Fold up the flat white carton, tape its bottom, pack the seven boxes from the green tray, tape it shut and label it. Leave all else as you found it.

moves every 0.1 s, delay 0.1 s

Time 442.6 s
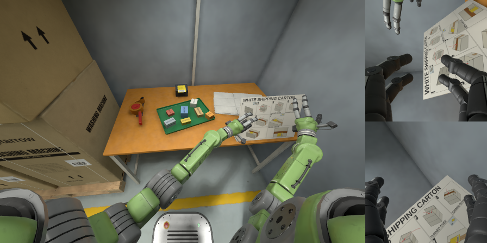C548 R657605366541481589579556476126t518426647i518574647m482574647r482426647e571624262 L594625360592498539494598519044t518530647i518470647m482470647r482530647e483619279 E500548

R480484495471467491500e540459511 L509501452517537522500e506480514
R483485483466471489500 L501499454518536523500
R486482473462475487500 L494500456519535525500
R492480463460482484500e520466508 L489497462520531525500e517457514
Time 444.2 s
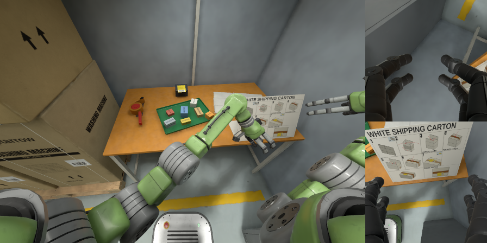C548 R648586341500582557600500499126t518426647i518574647m482574647r482426647e596581273 L590624322563571469486550585044t518530647i518470647m482470647r482530647e495591288 E500548

hold
hold
hold
R499495498e501497501 L499496499e501496501
R499488498e501490501 L499489498e501489501
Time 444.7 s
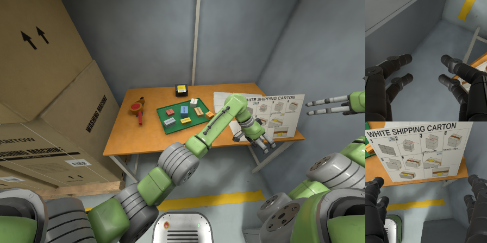C548 R648585342500582557600500499126t518426647i518574647m482574647r482426647e596581273 L590623321563571469486550585044t518530647i518470647m482470647r482530647e495591288 E500548

R499480498e501482501 L498480498e501481501
R498474498e501476501 L498474498e501476501
R498470499e502472501 L498470499e502473501
R498472499e502474502 L499473499e502474501
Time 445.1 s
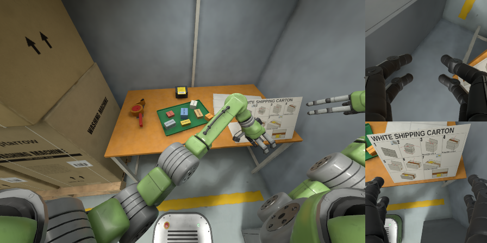C548 R648585341500582557600500499126t518426647i518574647m482574647r482426647e596580273 L590623321563571469486550585044t518530647i518470647m482470647r482530647e495591288 E500548

R499477499e501478501 L499477499e502476501
R499478499e501479501 L499478499e502477501
R499478499e501479501 L499478499e501478501
R499482498e501483500 L498483498e501481500
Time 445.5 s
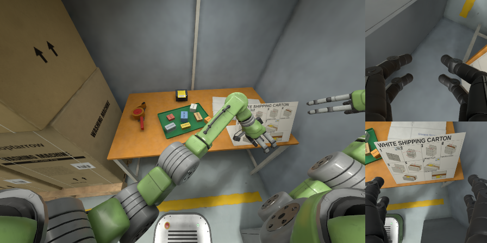C548 R648584342500582557600500499126t518426647i518574647m482574647r482426647e596580273 L590622321563571469486550585044t518530647i518470647m482470647r482530647e495590288 E500548

R498490498e501490500 L498491498e500487500
Le500494501
L499499499
hold
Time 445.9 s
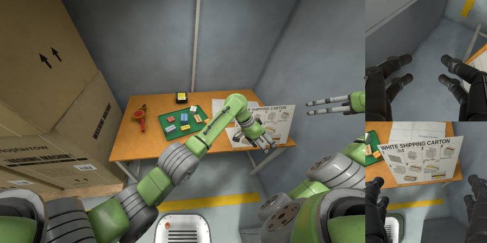C548 R648585341500582557600500499126t518426647i518574647m482574647r482426647e596581273 L590623321563571468486550585044t518530647i518470647m482470647r482530647e495590288 E500548

R499498499
hold
B503499500
B508498499
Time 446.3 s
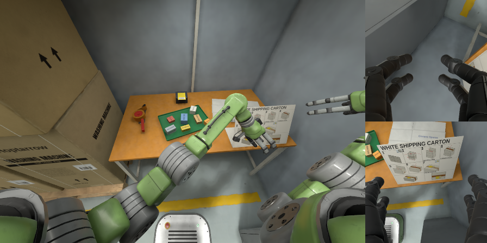C548 R648585341500582557600500499126t518426647i518574647m482574647r482426647e596581273 L590623321563571468486550585044t518530647i518470647m482470647r482530647e495590288 E500548

B515496498
B522493498
B529491497
B536490496
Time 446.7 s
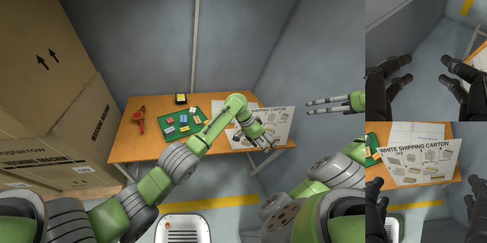C548 R648584342501582558600500499126t518426647i518574647m482574647r482426647e597581275 L590623322563571469487550586044t518530647i518470647m482470647r482530647e496590290 E500548

B541488496
B546487496
B549485495
B553485494
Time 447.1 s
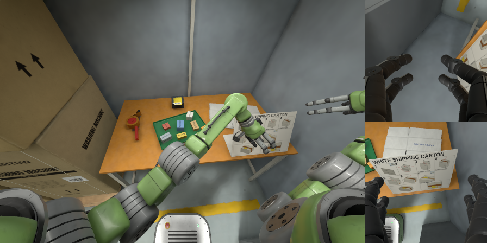C548 R648585342500582557600500499126t518426647i518574647m482574647r482426647e596581273 L590623322563571469486550585044t518530647i518470647m482470647r482530647e495590288 E500548

B556484494
B558483494
B558483494
B558483495
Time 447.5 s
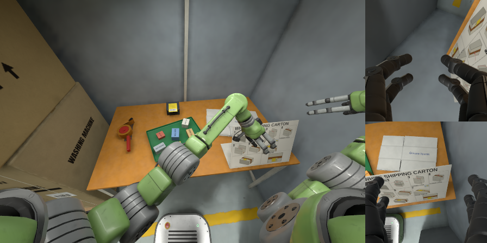C548 R648585342500582557600500499126t518426647i518574647m482574647r482426647e596581273 L590623322563571469486550585044t518530647i518470647m482470647r482530647e495590288 E500548

B557484495
B556483494
B553484494
B549486495
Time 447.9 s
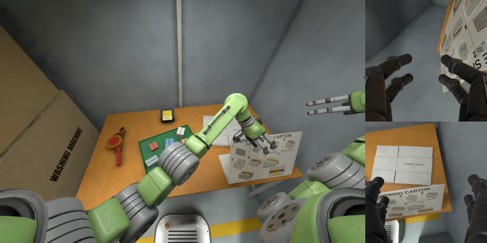C548 R648585341500582557600500499126t518426647i518574647m482574647r482426647e596580272 L590623321563571468486550585044t518530647i518470647m482470647r482530647e495590287 E500548

B545487496
B540488496
B534490496
B528492497
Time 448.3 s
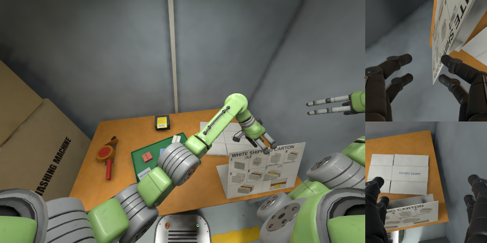C548 R648585341500582557600500499126t518426647i518574647m482574647r482426647e596580272 L590623321563571468487550585044t518530647i518470647m482470647r482530647e495590287 E500548

B522494498
B515496499
B507498499
hold
